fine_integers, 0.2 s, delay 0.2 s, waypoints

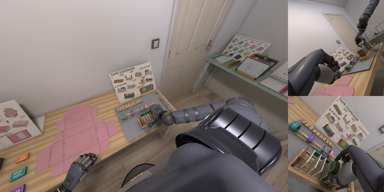R 395 -318 117, 22 -12 -97, 97 -11 23, 25, tips 15 18 124, 16 72 125, 6 45 63, -10 43 56, -22 42 50. L 340 130 132, 38 -69 -62, -30 54 -79, 5, tips 15 -37 125, 21 -57 125, 4 -57 126, -13 -58 122, -28 -59 109. Base. Head -34 49. Camera 115 -45 759, 55 -37 -75, -57 -83 0
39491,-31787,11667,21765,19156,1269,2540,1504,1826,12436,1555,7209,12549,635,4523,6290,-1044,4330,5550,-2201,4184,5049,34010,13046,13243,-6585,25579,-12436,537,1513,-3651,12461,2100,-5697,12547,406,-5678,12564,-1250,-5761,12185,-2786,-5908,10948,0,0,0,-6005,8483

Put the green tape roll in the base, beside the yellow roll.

39454,-31930,11480,21893,19219,1595,973,1575,2951,12260,1585,6180,12301,638,4454,6277,-1067,4364,5526,-2160,4179,5048,34020,13094,13284,-6594,25608,-12392,502,1518,-3652,12464,2098,-5689,12522,408,-5603,12512,-1247,-5831,12173,-2780,-5905,10949,2,-9,1,-5989,8483
